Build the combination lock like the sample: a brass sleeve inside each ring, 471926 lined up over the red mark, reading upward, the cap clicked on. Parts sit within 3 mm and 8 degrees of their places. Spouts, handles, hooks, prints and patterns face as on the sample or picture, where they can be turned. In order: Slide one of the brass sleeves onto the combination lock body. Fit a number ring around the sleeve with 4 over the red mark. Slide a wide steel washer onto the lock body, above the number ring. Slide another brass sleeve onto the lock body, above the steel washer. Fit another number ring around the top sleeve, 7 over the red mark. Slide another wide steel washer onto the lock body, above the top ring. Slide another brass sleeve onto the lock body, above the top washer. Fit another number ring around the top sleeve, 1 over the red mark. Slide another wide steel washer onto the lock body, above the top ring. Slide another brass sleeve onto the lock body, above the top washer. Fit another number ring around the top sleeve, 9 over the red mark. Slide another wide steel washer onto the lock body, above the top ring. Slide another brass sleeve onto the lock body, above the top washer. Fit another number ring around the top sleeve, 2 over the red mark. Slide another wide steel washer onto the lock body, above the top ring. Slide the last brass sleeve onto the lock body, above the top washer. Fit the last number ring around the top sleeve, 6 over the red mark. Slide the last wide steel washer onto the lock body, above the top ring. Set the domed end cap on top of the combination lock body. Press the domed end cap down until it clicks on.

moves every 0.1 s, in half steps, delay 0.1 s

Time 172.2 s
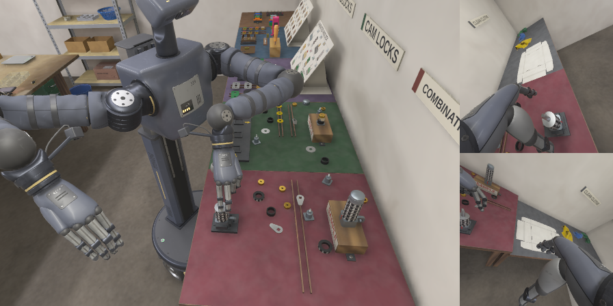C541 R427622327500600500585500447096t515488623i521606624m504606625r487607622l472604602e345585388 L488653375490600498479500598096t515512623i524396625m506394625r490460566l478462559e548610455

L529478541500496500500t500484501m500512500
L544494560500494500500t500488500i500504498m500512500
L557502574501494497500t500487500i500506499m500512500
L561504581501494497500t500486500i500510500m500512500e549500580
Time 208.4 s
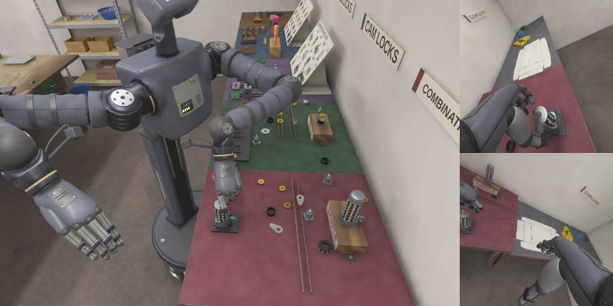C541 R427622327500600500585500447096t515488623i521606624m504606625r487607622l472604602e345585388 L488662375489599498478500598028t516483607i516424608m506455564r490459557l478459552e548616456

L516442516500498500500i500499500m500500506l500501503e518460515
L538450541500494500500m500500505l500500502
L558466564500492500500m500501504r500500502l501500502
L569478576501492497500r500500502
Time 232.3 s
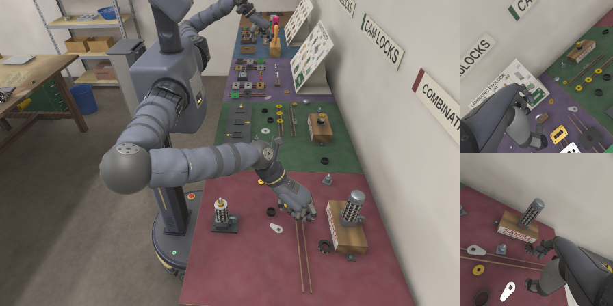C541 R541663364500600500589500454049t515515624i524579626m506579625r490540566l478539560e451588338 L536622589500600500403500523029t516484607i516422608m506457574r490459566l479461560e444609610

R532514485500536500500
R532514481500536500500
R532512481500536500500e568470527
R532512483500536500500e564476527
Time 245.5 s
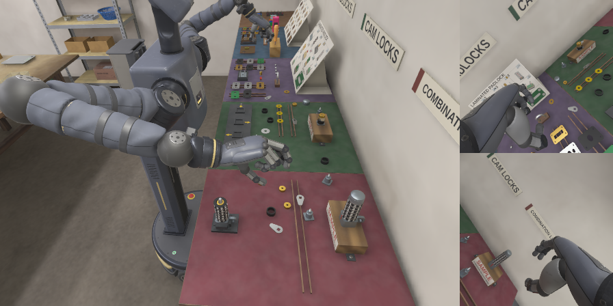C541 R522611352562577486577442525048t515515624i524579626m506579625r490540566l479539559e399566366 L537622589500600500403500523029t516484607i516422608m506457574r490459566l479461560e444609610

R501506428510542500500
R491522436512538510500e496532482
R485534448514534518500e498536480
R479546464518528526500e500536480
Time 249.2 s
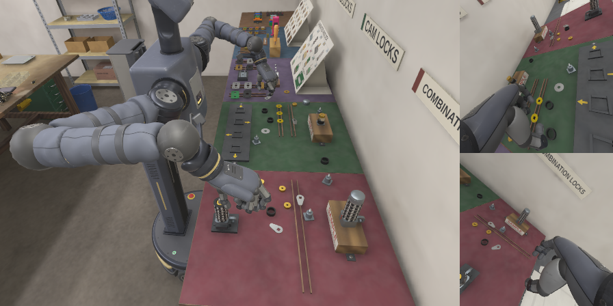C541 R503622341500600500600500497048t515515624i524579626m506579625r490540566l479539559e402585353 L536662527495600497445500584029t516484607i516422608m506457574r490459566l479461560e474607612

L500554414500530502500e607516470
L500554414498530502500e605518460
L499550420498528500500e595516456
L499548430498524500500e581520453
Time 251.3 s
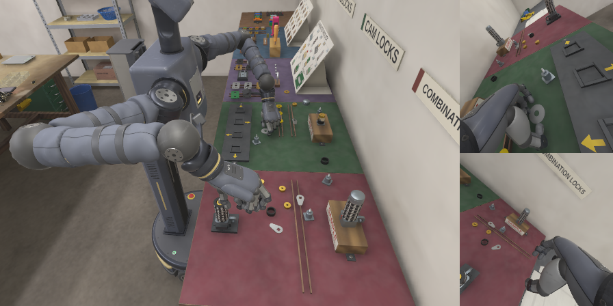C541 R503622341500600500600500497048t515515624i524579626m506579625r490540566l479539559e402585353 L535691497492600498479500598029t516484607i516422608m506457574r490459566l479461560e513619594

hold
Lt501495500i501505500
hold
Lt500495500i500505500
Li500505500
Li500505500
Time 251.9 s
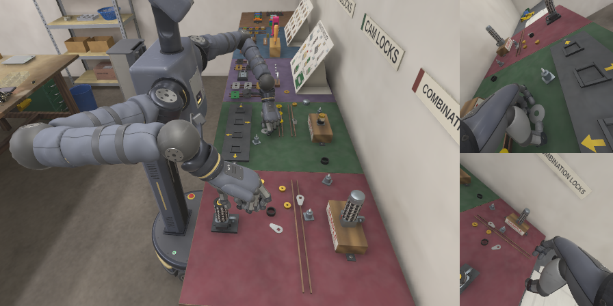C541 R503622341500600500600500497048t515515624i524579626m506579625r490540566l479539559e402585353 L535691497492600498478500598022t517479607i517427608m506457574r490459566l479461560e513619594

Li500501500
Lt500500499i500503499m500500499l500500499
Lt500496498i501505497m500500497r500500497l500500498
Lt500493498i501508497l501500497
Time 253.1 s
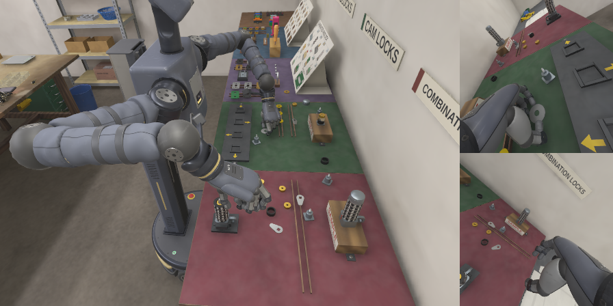C541 R503622341500600500600500497048t515515624i524579626m506579625r490540566l479539559e402585353 L535691497492600498478500598020t517479607i518430608m506456566r490460559l479460553e513619594

L500478500
L500468496m500499498r500499499l500499499
L500460480
L499454454
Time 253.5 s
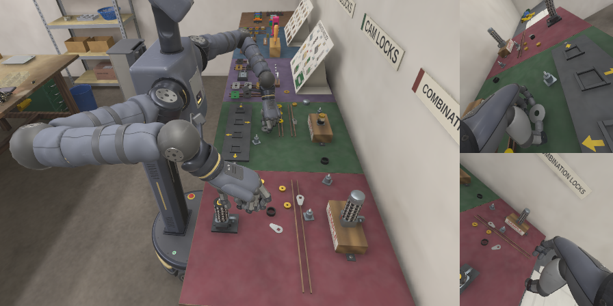C541 R503622341500600500600500497048t515515624i524579626m506579625r490540566l479539559e402585353 L535687497492600498478500598021t517479607i517430608m506456564r490459557l478459552e513617595

L497454432r499499499
L498458416e565490437
L498460408
L496460406
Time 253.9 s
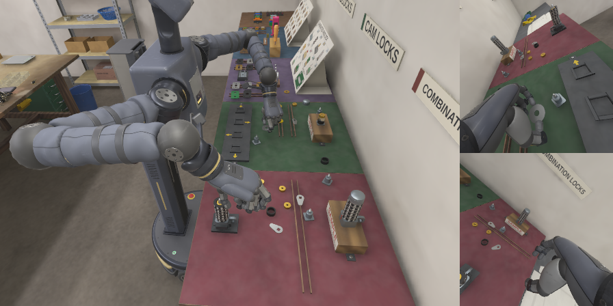C541 R503622341500600500600500497048t515515624i524579626m506579625r490540566l479539559e402585353 L535677483492600498479500598021t517479607i517430608m506455563r490457556l478459551e523616586

L496458406
L496458408498500500500
L496460408e546480411
L496460408
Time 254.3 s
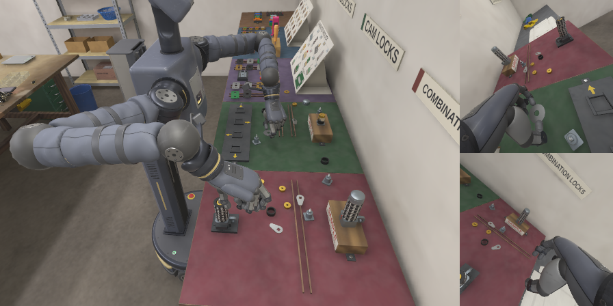C541 R503622341500600500600500497048t515515624i524579626m506579625r490540566l479539559e402585353 L534668462491600498479500598021t517479607i517430608m506455563r489457556l478459551e536614567

L496460408
L498458406
L498458406
L496460408e514474406
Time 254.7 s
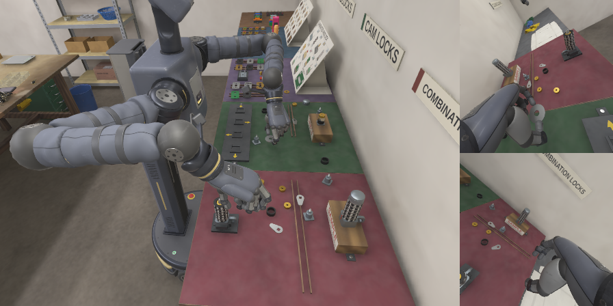C541 R503622341500600500600500497048t515515624i524579626m506579625r490540566l479539559e402585353 L533659441491600498479500598021t517479607i517430608m506455563r489457556l478459551e544609546

Re500494502 L496462412e506472412
L495464420
L497470434
L499476450
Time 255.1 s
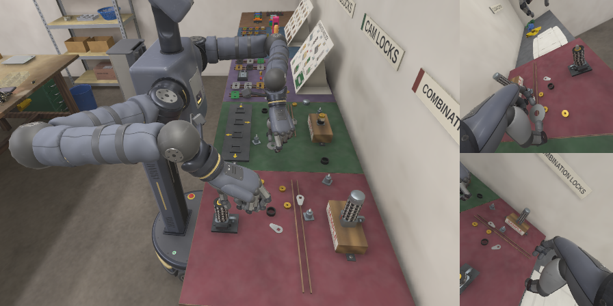C541 R503623341500600500600500497048t515515624i524579626m506579625r490540566l479539559e402584353 L532651422491600498479500598021t517479607i517430608m506455563r489457556l478459551e545604526

L499486468
L500490484
L500494494
L500498498
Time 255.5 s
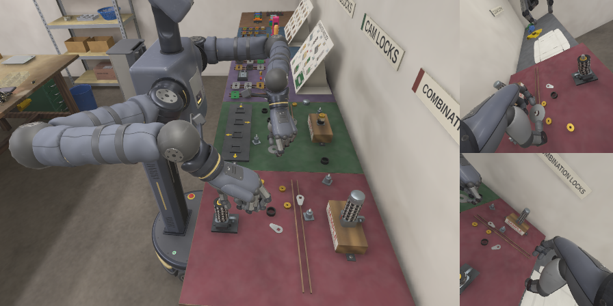C541 R503622341500600500600500497048t515515624i524579626m506579625r490540566l479539559e402584353 L532647413491600498479500598021t517479607i517430608m506455563r489457556l478459551e545602518

hold
hold
B500500499
B500500492
B500500479
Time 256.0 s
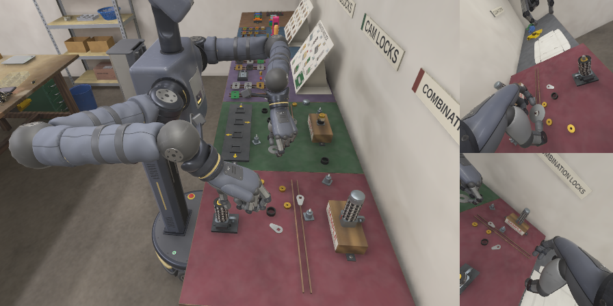C541 R503622341500600500600500496048t515515624i524579626m506579625r490540566l479539559e402584353 L532647413492600498479500598021t517479607i517430608m506455563r489457556l478459551e545602517

B500500464
R496500498 B500500452
R494500496 L496500496 B500500442
B500500434
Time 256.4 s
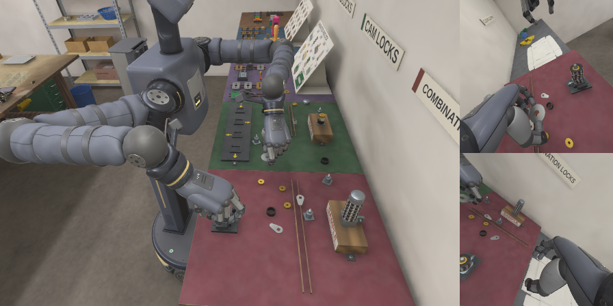C541 R486622334500600500599500484048t515515624i524579626m506579625r490540566l479539559e390584358 L524647402491600499491500600021t517479607i517430608m506455563r489457556l478459551e548602507

B500500430
B500500430
B500500432
B500500437
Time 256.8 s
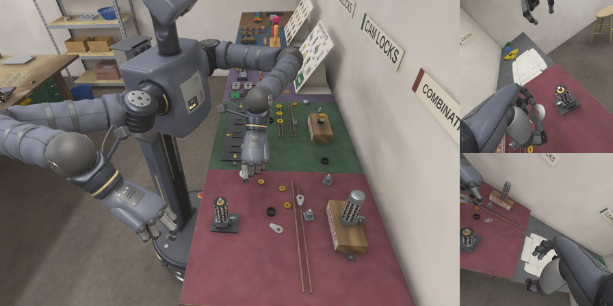C541 R454622327500600500593500464048t515515624i524579626m506579625r490540566l479539559e366584371 L506647385491600501512500599021t517479607i517430608m506455563r489457556l478459551e552602483

B500500445
B500500457
B500500470
R504498503 L504498503 B500500484
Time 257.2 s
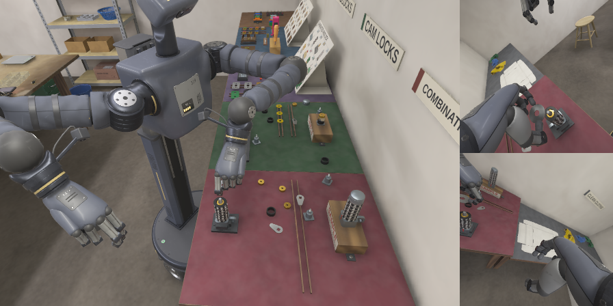C541 R431622326500600500586500450048t515515624i524579626m506579625r490540566l479539559e348585385 L490647376492600502528500596021t517479607i517430608m506455563r489457556l478459551e551602463

R505498502
R505500502 L504500503
L503500501
R500500500
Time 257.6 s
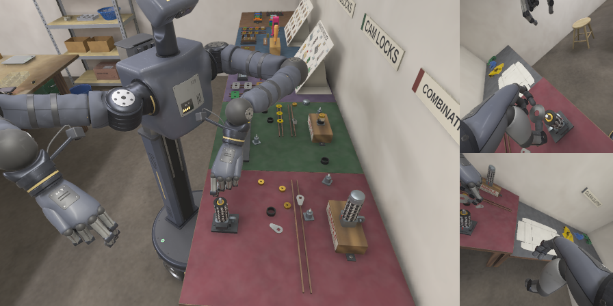C541 R429622327500600500585500448048t515515624i524579626m506579625r490540566l479539559e346584387 L489647375492600502529500596021t517479607i517430608m506455563r489457556l478459551e551602460

hold
hold
hold
L496506497500502500500
L492512498
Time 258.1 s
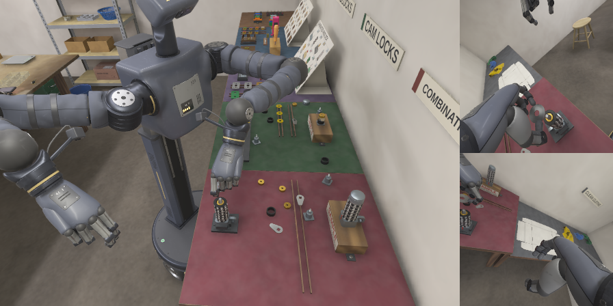C541 R429622327500600500585500448048t515515624i524579626m506579625r490540566l479539559e346584387 L489647375492600502529500596021t517479607i517430608m506455563r489457556l478459551e551602460

L492508498
hold
hold
hold
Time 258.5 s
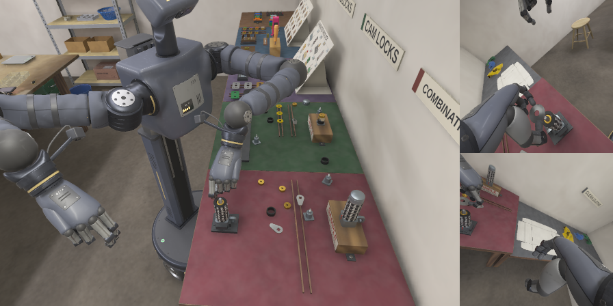C541 R429622327500600500585500448048t515515624i524579626m506579625r490540566l479539559e346584387 L488648374492600502530500595021t517479607i517430608m506455563r489457556l478459551e550603459

L501516502
L500532500
L500540500
L500540500
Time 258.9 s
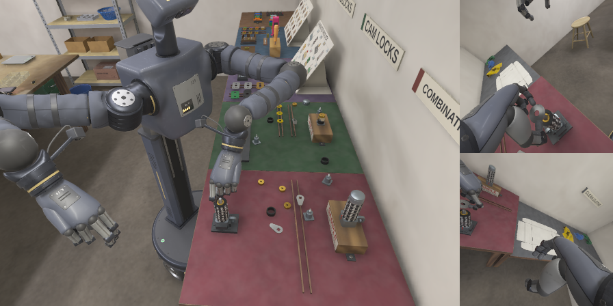C541 R429622327500600500585500448048t515515624i524579626m506579625r490540566l479539559e346584387 L488653374492600502530500595021t517479607i517430608m506455563r489457556l478459551e550605459

L498532501
L500520500
L500514500
L500512500
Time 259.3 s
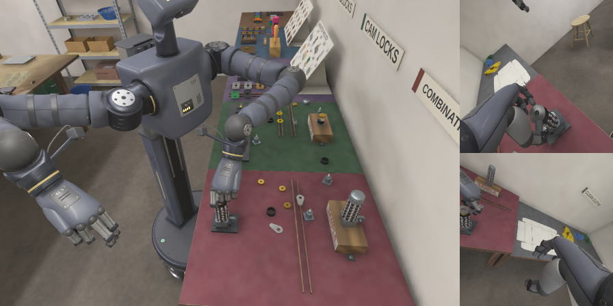C541 R429622327500600500585500448048t515515624i524579626m506579625r490540566l479539559e346584387 L488659374492600502530500595021t517479607i517430608m506455563r489457556l478459551e550609459

L500512500
L501512502
L501510502
L500506500
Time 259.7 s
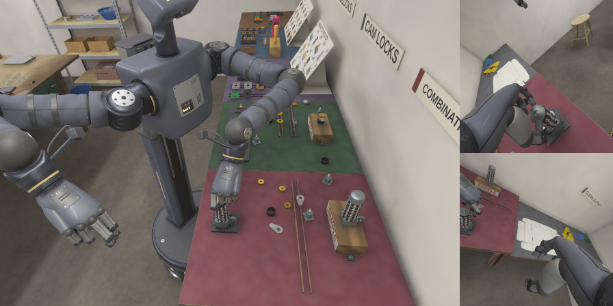C541 R429622327500600500585500448048t515515624i524579626m506579625r490540566l479539559e346584387 L488662374492600502530500595021t517479607i517430608m506455563r489457556l478459551e550611459

hold
hold
hold
Lt500496499i501505498
L501498502t500501500i500501500
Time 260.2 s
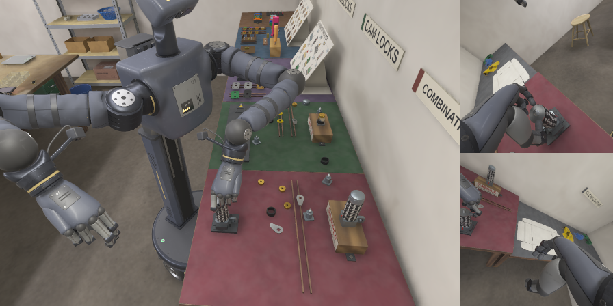C541 R429622327500600500585500448048t515515624i524579626m506579625r490540566l479539559e346584387 L488662374492600502530500595021t517479607i517430608m506455563r489457556l478459551e550612459

L501494502t500502500i500498500
L500488500t500503500i500497500
L498478501t499505501i499493500m500500502r500501501l500501501
L498466501t499503500m500501506r501503503l500501504e501472497
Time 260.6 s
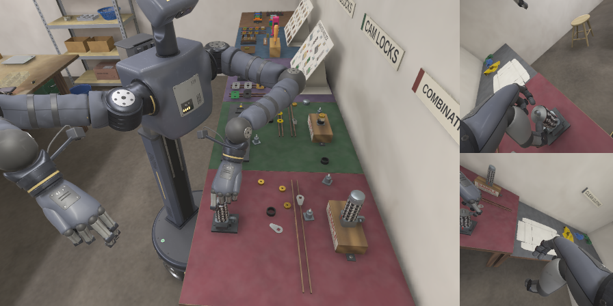C541 R429622327500600500585500448048t515515624i524579626m506579625r490540566l479539559e346584387 L488661374492600502530500595025t517481607i517427608m506455563r489457556l478459551e550611459

L500462500r500502506l500501503e502472499
L500464500i500499499m500500506l501501506
L500478500m500500506r500500503l501501504
Lr500500502l501501504
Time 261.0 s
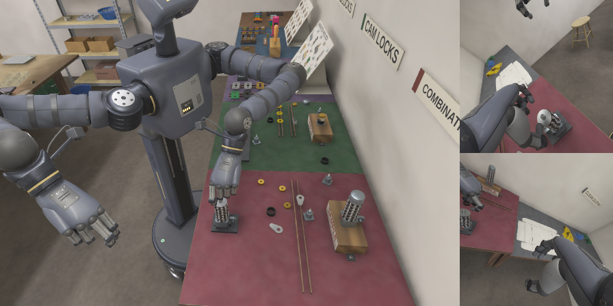C541 R429622327500600500585500448048t515515624i524579626m506579625r490540566l479539559e346584387 L488653374492600502530500595029t516483607i516423608m506456570r490460562l478460557e550606459

Lr500500502
Lm500500501r500500502
Li500500501r500500502
Lt501502504i500497506m500500505
Lt502509512i501488514m499495523
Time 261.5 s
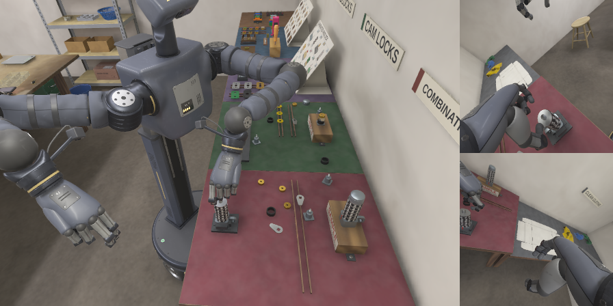C541 R429622327500600500585500448048t515515624i524579626m506579625r490540566l479539559e346585387 L488653374492600502530500595029t516484607i516422608m506457574r490460565l479461559e550606459

Lt502518516i504479516m498472544
Lt499524511i505478509m497448543
Lt500519504i505489503m500451525r500500501
Lt498509500i504495499m503464506
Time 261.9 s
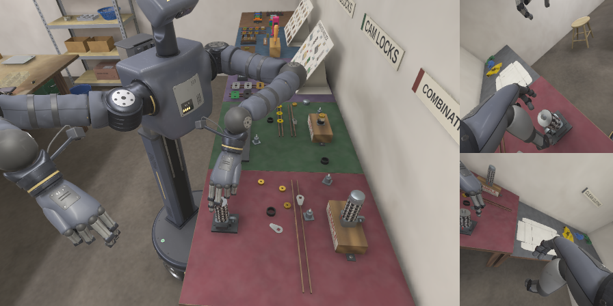C541 R429622327500600500585500448048t515515624i524579626m506579625r490540566l479539559e346585387 L488653374492600502530500595083t517506624i520397625m503419624r490460565l479461559e550606459

Lt498504499m503483500
hold
L502498504t499496501i501502500m500505500
L506486511t500488502i501509500m500511500
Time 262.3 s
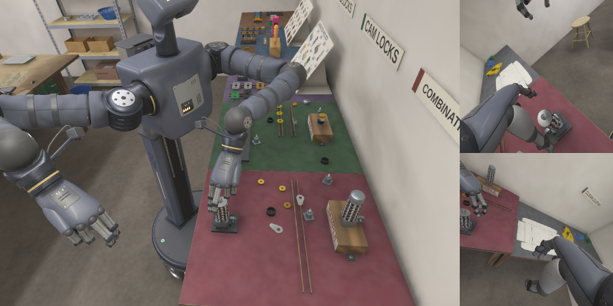C541 R429622327500600500585500448048t515515624i524579626m506579625r490540566l479539559e346585387 L488653374492600502530500595096t515512623i523399626m507394626r490460566l479461559e550606459

L513474520500498500500t500489501m500511500
L525480541502494499500t500488500i500505499m500511500
L539494563502492499500t500491500i500507499m500512500
L547506579499490498500t500489500i500509500m500512500
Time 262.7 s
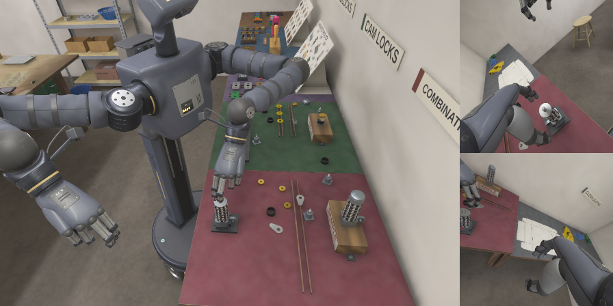C541 R429623326500600500585500448048t515515624i524579626m506579625r490540566l479539559e346585387 L492649381492600503527500596073t515497625i524408626m506409626r490460566l479461559e554603463

L551510586499488498500t500489500i500510500m500511500e547498588
Re500500500 L552512588500488500500t500491500i500509500m500505500e540496592
L552514588502488499500t500498500i500504500m500504500
L552514588502488499500t500498500i500503500
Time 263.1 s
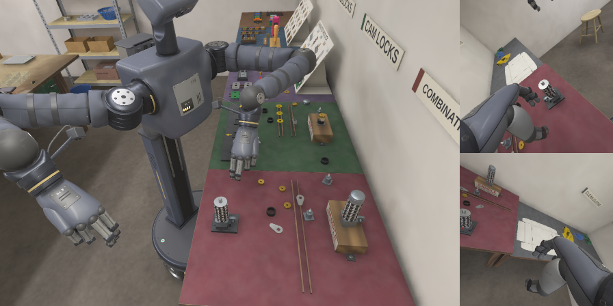C541 R429623327500600500586500448048t515515624i524579626m506579625r490540566l479539559e346584387 L503652400493600501518501598049t515485625i524421626m506421626r490460566l479461560e563603482

L552512588502488499500t500497499i500503499m500503499
L552514588502488499500t500485498i499508499m500508498r500499498l500500498
L552514588501488497500t500499500i500500499m500499500r500499500l501500500e507502614
L552514588502488499500i500498500l500500501
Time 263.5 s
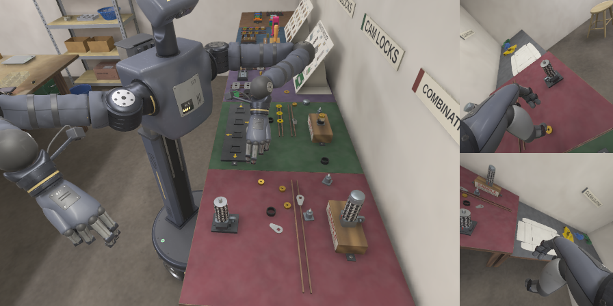C541 R429622327500600500585500448048t515515624i524579626m506579625r490540566l479539559e346585387 L515654420493600500509500600036t515477624i523426625m506427624r490460565l479461559e568606506

L551512586502488499500m500496501r500500501l500500501
L552514588502488499500
L552514588502488499500
L552514588501488497500
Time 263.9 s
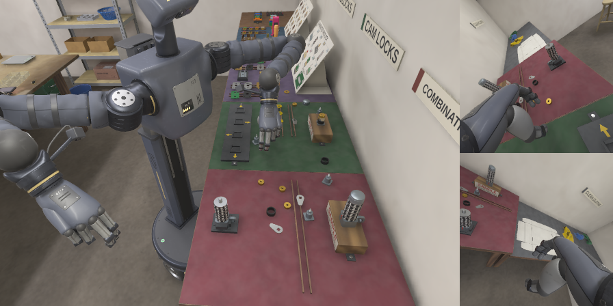C541 R429622327500600500585500448048t515515624i524579626m506579625r490540566l479539559e346585387 L527657440494600500499500600045t515483625i524423625m506423625r490459566l479461560e565607533

L552514588501488497500
L551514586500488500500
L553512585502488499500
L552514588502488499500
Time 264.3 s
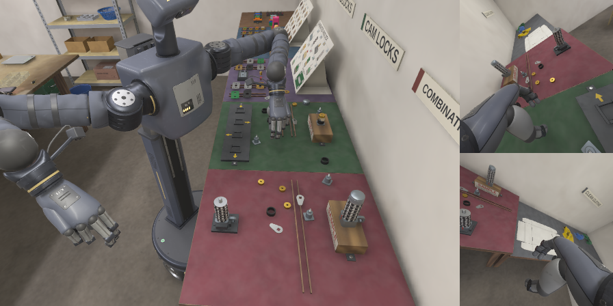C541 R429622327500600500585500448048t515515624i524579626m506579625r490540566l479539559e346585387 L538660459495600499490500599045t515483625i524423625m506423625r490459566l479461560e552608560

L552514588502488499500
L552514588501488497500
L554512587501488497500e417494561
L554514587502488499500e424500548
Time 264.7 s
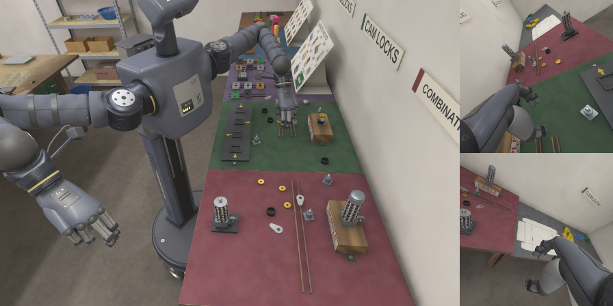C541 R429622327500600500586500448048t515515624i524579626m506579625r490540566l479539559e346585387 L550664479497600499480500598045t515483625i524423625m506423625r490459566l479461560e533606579

L553514585500488500500e431500537
L552514588502488499500e436498530
L552514588502488499500e444498523
L552514588502488499500e453500518
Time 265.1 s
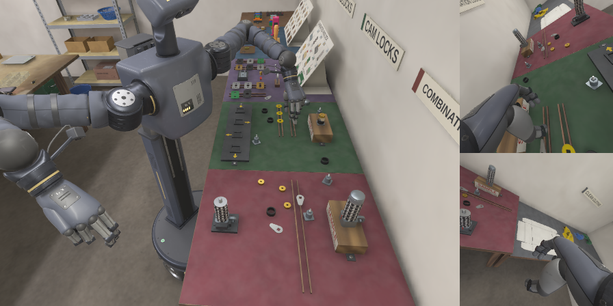C541 R429622327500600500585500448048t515515624i524579626m506579625r490540566l479539559e346585387 L562667498497600499471500596045t515483625i524423625m506423625r490459566l479461560e517606587

L554512587501488497500e461502512
L553512585501488497500e469502510
L551514586502488499500e478504505
L552514588502488499500e484506504
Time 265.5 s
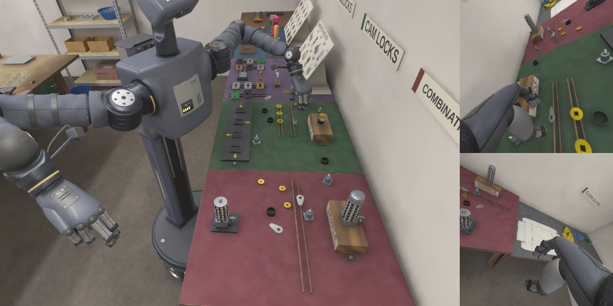C541 R429622327500600500585500448048t515515624i524579626m506579625r490540566l479539559e346585387 L573670518498600499462500592045t515483625i524423625m506423625r490459566l479461560e508607590

L552516588502488499500e494506501
L552516588502488499500e500506500
L553516585501488497500e504510498
L549516578501488497500e510512497
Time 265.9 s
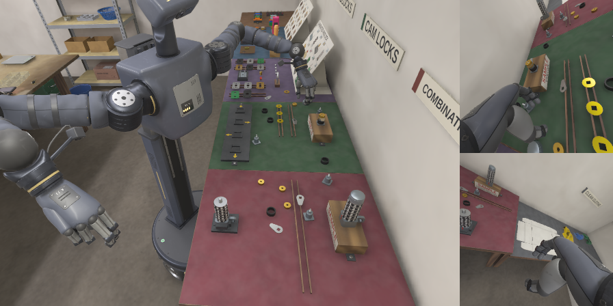C541 R429622327500600500585500448048t515515624i524579626m506579625r490540566l479539559e346585387 L585673538499600499454500589045t515483625i524423625m506423625r490459566l479461560e506608591

L541516569502490499500
L530520552502492499500
L521520534502494499500
L510516519
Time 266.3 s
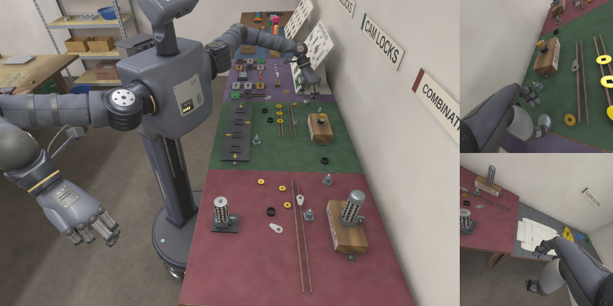C541 R429622327500600500586500448048t515515624i524579626m506579625r490540566l479539559e346584387 L593677551500600500447500585045t515483625i524423625m506423625r490459566l479461560e508610590

L504510507
L501506502
hold
hold
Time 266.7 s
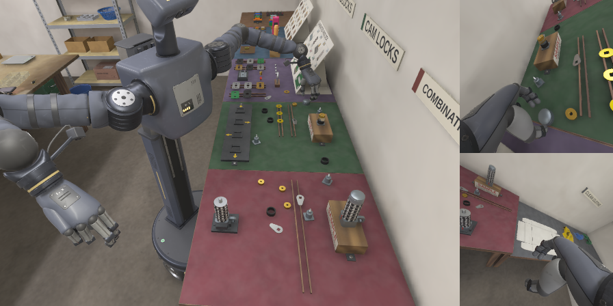C541 R429622327500600500585500448048t515515624i524579626m506579625r490540566l479539559e346584387 L594679553500600500447500585045t515483625i524423625m506423625r490459566l479461560e509610590

L500504500
L498510501
L498520501
L498528501
L500522500
